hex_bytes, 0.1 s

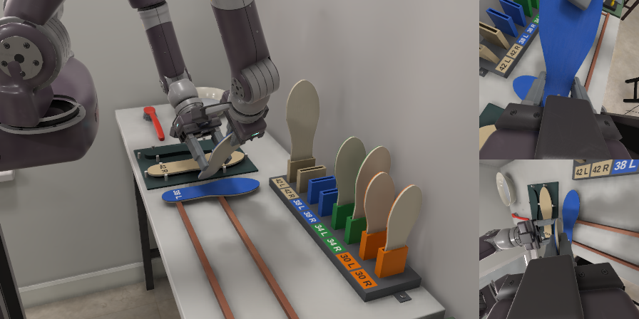R -8 402 889, -15 75 65, 44 64 -63, 9. L -55 493 954, 44 64 -63, -82 0 -57, 51. Base. Camera 598, 0 46 89, 100 0 0

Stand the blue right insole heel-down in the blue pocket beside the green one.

800800800800800800FFF8008008008057FE8094FC800800800
